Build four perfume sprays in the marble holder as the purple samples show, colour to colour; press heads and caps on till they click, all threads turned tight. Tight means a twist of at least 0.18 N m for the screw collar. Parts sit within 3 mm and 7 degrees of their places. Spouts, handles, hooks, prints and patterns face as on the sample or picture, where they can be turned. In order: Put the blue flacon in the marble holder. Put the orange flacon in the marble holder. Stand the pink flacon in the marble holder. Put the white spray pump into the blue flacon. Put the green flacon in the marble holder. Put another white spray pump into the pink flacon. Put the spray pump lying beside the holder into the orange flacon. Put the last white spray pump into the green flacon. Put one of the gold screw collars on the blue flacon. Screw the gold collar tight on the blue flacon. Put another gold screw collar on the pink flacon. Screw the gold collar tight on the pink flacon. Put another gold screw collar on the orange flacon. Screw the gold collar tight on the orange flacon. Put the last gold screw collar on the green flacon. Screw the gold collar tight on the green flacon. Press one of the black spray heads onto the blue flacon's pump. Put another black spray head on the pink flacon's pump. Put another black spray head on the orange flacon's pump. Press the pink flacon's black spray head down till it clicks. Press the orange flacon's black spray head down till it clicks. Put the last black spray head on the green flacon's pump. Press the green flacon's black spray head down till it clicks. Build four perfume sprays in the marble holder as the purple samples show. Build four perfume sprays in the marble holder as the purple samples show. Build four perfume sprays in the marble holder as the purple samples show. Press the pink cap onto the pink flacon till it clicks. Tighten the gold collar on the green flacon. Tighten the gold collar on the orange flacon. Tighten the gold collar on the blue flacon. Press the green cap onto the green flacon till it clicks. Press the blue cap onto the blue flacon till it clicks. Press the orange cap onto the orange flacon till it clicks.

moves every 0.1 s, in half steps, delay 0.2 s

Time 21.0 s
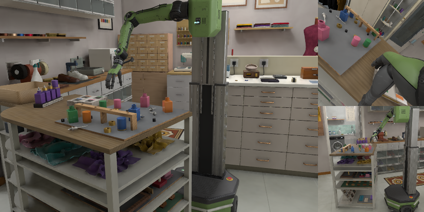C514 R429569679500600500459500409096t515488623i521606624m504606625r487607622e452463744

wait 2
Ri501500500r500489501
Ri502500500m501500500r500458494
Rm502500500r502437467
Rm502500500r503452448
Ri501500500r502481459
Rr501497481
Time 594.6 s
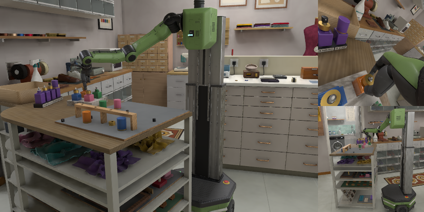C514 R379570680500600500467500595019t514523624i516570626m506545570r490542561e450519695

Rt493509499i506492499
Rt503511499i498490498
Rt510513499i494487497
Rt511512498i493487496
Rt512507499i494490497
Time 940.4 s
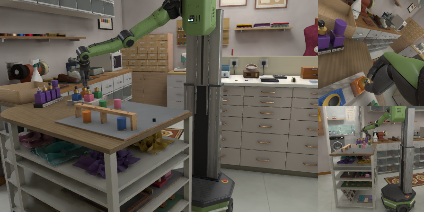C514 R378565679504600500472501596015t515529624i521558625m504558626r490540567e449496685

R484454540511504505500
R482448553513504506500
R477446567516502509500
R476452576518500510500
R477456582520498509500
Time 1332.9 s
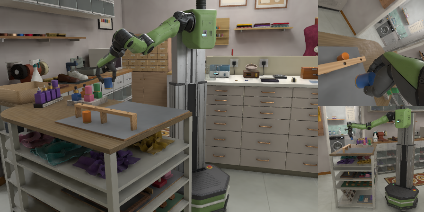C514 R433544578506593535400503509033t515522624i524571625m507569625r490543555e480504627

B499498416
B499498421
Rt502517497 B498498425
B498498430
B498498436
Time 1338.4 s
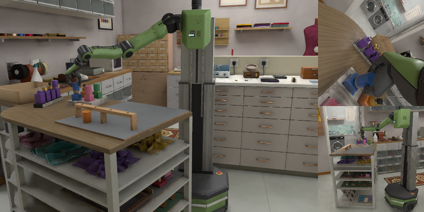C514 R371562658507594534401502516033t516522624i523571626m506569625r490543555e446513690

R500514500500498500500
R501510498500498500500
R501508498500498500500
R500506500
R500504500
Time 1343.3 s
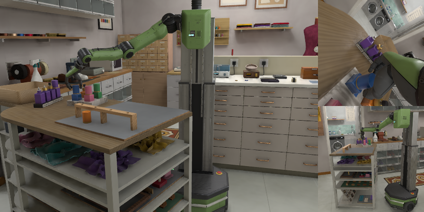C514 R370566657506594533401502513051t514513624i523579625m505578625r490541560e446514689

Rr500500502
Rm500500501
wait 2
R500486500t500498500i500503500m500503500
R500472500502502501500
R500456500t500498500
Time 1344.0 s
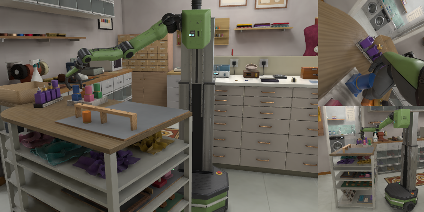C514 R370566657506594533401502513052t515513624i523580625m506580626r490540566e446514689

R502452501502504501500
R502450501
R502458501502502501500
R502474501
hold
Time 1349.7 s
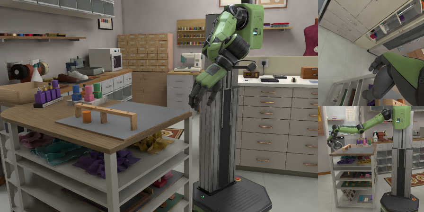C514 R535553477478594528422500437056t515511624i523583625m506583626r490540566e560510554

B540498437
B543497433
R499500502500502500500 B546497427
B549496424
B552496420
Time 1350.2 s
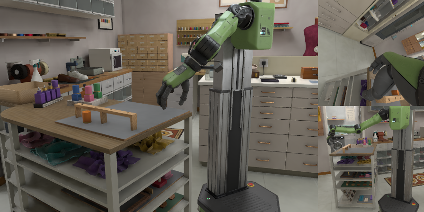C514 R508553482484594531411500455056t515511624i523583625m506583626r490540566e549510552

B554496416
B555496415
R503518451 B556495413
B557495411
B557495410
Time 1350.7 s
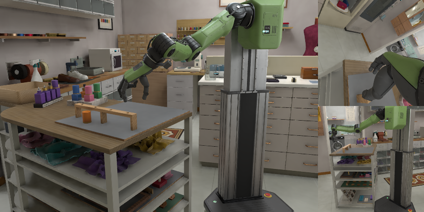C514 R474551502495594534402501482056t515511624i523583625m506583626r490540566e533511553

B557495410
B556495410
B556495412
B555495415
B554496417
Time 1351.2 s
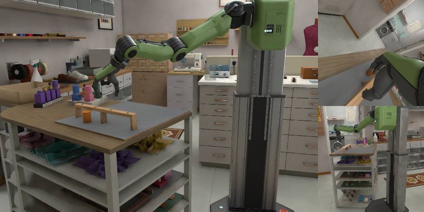C514 R444552529506594534401501515056t515511624i523583625m506583626r490540566e516511559

B553495417
B550496423
B547496427
B544496432
R540470501 B540497436
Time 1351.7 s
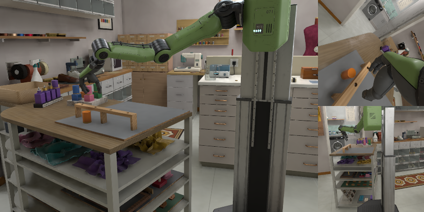C514 R420555559517594531410502543056t515511624i523583625m506583626r490540566e503511570

B537497443
R527486492 B533497449
R513496492500498500500 B530498454
B526498463
B522498469
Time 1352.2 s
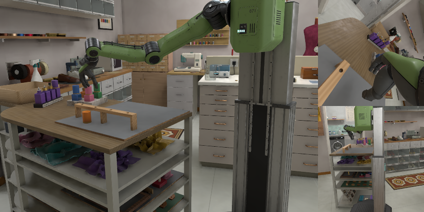C514 R414552587522594527422500563056t515511624i523583625m506583626r490540566e496512581

B518498475
R520492499 B513499483
R520492492 B508499490
hold
B500499507
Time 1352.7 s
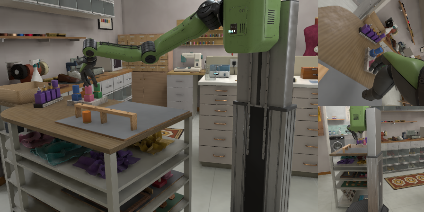C514 R411553602526594524429501571056t515511624i523583625m506583626r490540566e493512585

B500499524
R514496500 B500499542
B500499556
R514496490 B500499559
B501499551
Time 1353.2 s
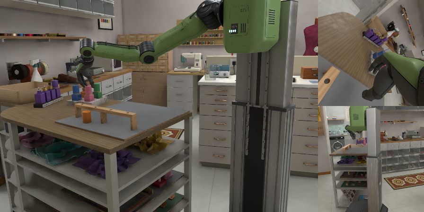C514 R407553590524594525425501567056t515511624i523583625m506583626r490540566e490512578

B501499534
R513498509 B500499515
R512498511
hold
hold
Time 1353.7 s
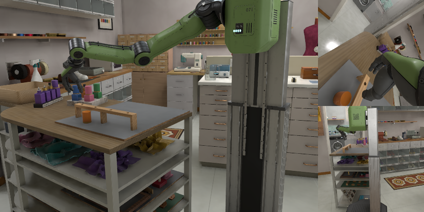C514 R403553558520594529416501554056t515511624i523583625m506583626r490540566e486512560

hold
hold
hold
hold
R522514493503496500500 B500500500
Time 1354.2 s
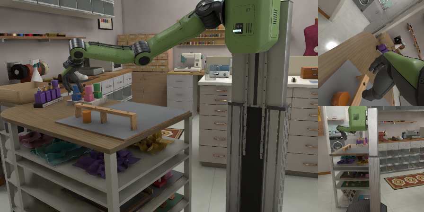C514 R402553559520594529416501555056t515511624i523583625m506583626r490540566e486512561

R530532482503490500500
R537546472504486498500
R538550470504484498500
R534550475503486500500
R530546482501490498500
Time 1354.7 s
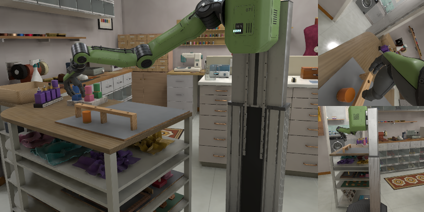C514 R406559556519593532413501550056t515511624i523583625m506583626r490540566e488516562

R521536488501494498500
R514528490500494500500
R506516495
R505504496500500500500
R504498498
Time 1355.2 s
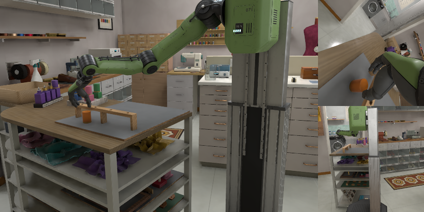C514 R411570552517592535409501542056t515511624i523583625m506583626r490540566e493522563

hold
R504500498
R506508502
R505516506
R507520507
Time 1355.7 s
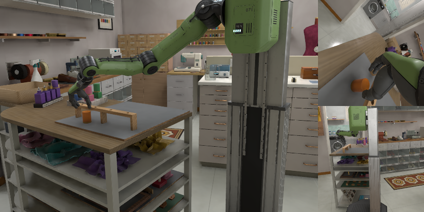C514 R412570552517592535409501542056t515511624i523583625m506583626r490540566e493523563

R509520509
R510520507
R509518509
R510518507
R510520507500500500500
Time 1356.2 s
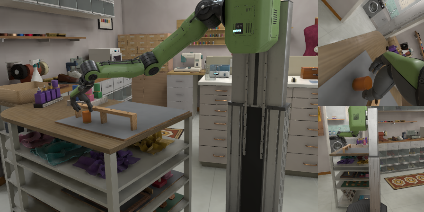C514 R412575554517592535409501542056t515511624i523583625m506583626r490540566e494524564

R508518506
R508512506
R506506502
hold
hold
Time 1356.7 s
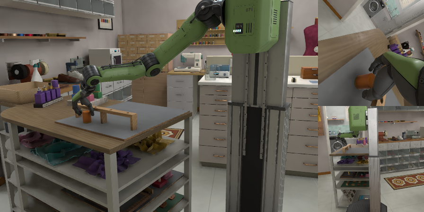C514 R413580556518592535409501542056t515511624i523583625m506583626r490540566e495525565

hold
hold
hold
R507494500502500501500
R508494499
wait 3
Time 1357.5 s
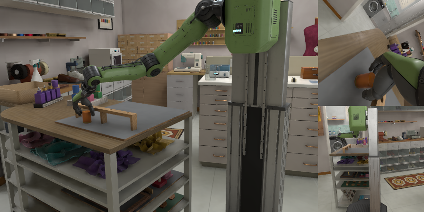C514 R414580556517592535409501542056t515511624i523583625m506583626r490540566e496525565

Rt500507500i500493500m500493500
Rt500512500i500488500m500488500
Rt500512500i500488500m500488500
Rt500507500m500496500
Rt501503499i500499499m500499499
Rt501510498i500496499m500496498r500500497
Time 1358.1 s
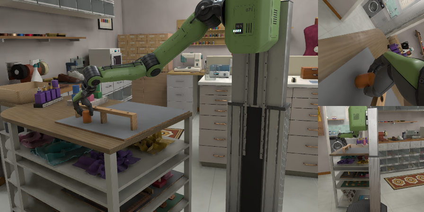C514 R414580556517592535409501542036t515521625i523572626m506571626r490540566e496526565

Rt502516496i499493498m500493497
Rr500500497
Rt501516496i499490498m500492498r500500497
hold
Rm500492498r500500497
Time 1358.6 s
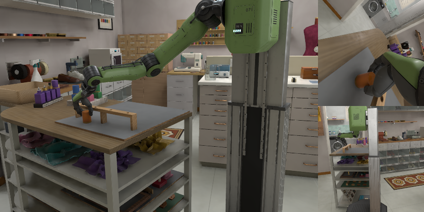C514 R414580556517592535409501542034t515523624i523572625m506571625r490540562e496526565

Rr500501497
Rt501511498i499493499m500494499
R502494494500500500500t501510498m500495499r500501498
R497484483498498499500r500501498
R491466474498496499500
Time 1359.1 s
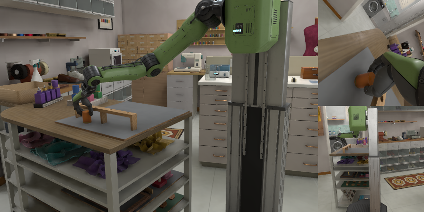C514 R414580556517592535409501542034t515523624i524572625m506571625r490541558e496526565

R488442468498496499500
R489422470r500501499
R493408478
R498402486503502500500
R502404494503502500500
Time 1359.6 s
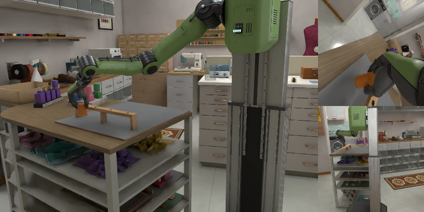C514 R411568550517592534408502540034t515522624i524572625m506571625r490543556e493522562

R502412497503502500500
R504424498503502500500
R506440499
R507468497
hold
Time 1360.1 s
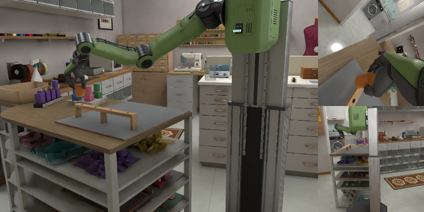C514 R410546549518592536409502541034t515522624i524572625m506571625r490543556e488515561

R502500497
hold
B500500497
B500500484
B500500465
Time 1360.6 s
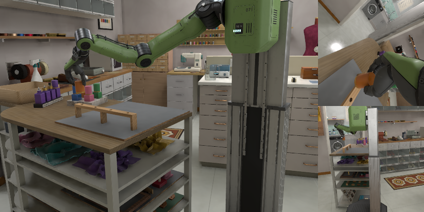C514 R411543549518591536409502541034t515522624i524572625m506571625r490543556e487514562

R502500501500502500500 B500500448
B500500442
R502498501 B500500447
B500500462
B499500483
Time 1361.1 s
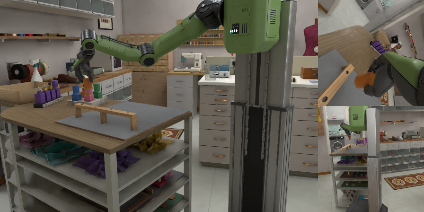C514 R414544578524591533416502555034t515522624i524572625m506571625r490543556e490514576

R502500487 B498500500
R502500490 B494500510
B490500516
R504498498502500501500 B485500522
B482500528
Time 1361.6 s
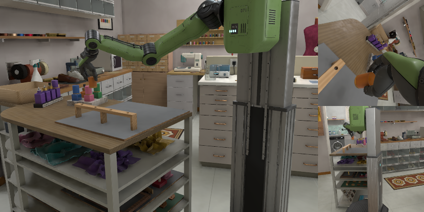C514 R416544584525591532418502557034t515522624i524572625m506571625r490543556e493514583

B478499534
B474499540
R501498491500500500500 B470499545
B466499550
B463498557
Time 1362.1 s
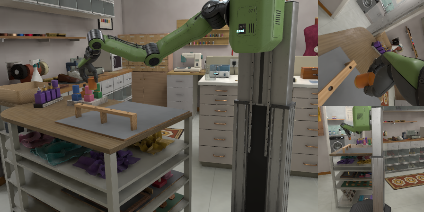C514 R420544570521591535412502547034t515522624i524572625m506571625r490543556e496514578

B460498563
B457497566
B454497570
R502500497 B451497575
B449496577
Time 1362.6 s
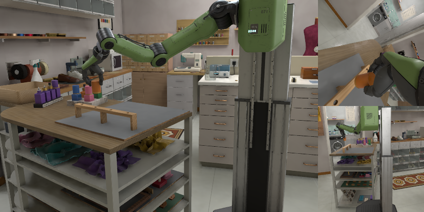C514 R431543544513591538404502527034t515522624i524572625m506571625r490543556e503514570

B447496581
B445495587
R486514468 B444495586
B443495587
R459528464502500497500 B442495588
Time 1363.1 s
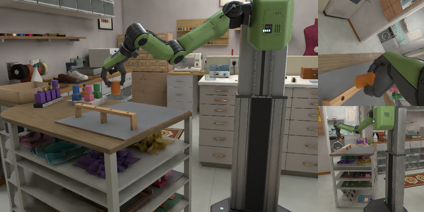C514 R459540521500592539400500498034t515522624i524572625m506571625r490543556e516514561

B442495588
Rt501512498 B441495589
Rt501513497i499492498m500494498 B441494589
R509500462 B442494589
B443494587
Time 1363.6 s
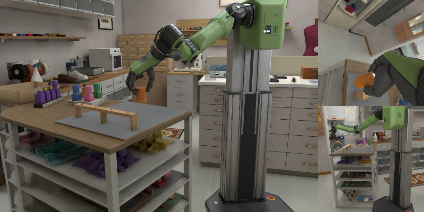C514 R488543497489592538406502466034t515522624i524572625m506571625r490543556e532513554

B443495583
Rt501514497 B444495582
Rt501515497 B447495581
B449495578
Rt501516496i499491498m500493498 B450495572
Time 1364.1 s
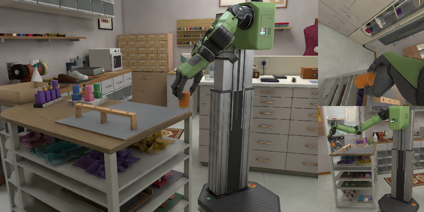C514 R527545480477591534421502439034t515522624i524571625m507570625r490543556e549513554

R494500501 B452496568
B455496564
R500506493 B459497558
B462497553
B465498547
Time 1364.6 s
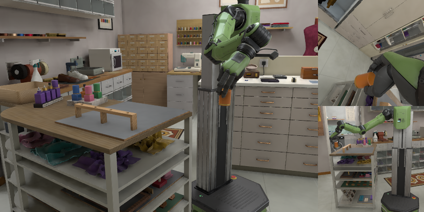C514 R561544482469591526440502420033t515523624i524571625m507570625r490543556e564513558

B469498542
B473498536
B476499531
R501502498 B480499524
B484499519
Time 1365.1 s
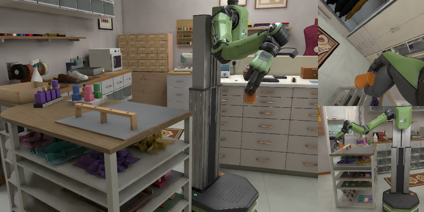C514 R583543488465591519455502410033t515523624i524571625m507570625r490543556e574513563

R497498500 B489499515
B492499510
hold
B492499502
B480499501
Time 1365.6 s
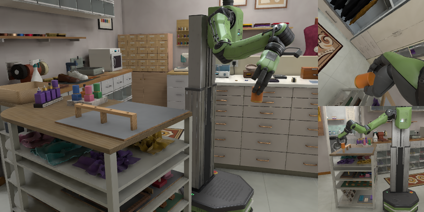C514 R589543491463591517461502408033t515523624i524571625m507570625r490543556e576513566

B465499500
B459500491
B463500488
B478501488
B493500487
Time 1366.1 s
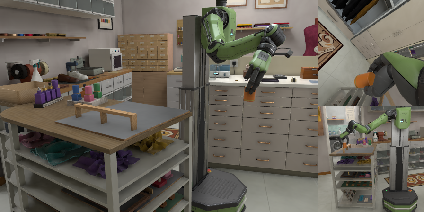C514 R581543499463591517463502407033t515523624i524571625m507570625r490543556e568513572

R513506492 B502500487
B502501487
B501501481
R491496506 B499501472
R491496503500502500500 B499501463
